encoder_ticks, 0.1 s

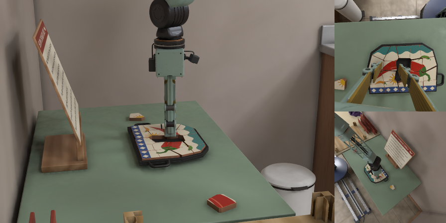R joints 6 45 99 0 36 -46, 827 -82 49, 0 0 -100, -64 77 0, 64. Torso joints 83. Base. Camera -64 1015 539, 61 -74 -30, -77 -63 -1
2115,2556,3180,2050,2455,1529,64,83,0,0,2048

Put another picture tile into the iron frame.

2115,2556,3179,2050,2456,1529,69,83,0,0,2048
